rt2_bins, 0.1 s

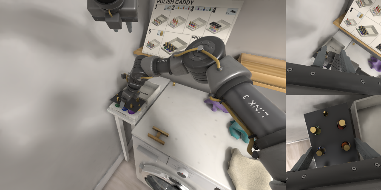R 654 59 61, 21 30 -93, 82 -58 0, 104. L 565 38 469, 78 -8 -63, -11 -99 -1, 35. Base. Head -3 41. Camera 134 -4 558, 75 -4 -66, -5 -100 0

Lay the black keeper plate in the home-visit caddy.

0 128 128 127 128 128 128 28 128 128 128 128 128 128 174 128 128 128 128 128
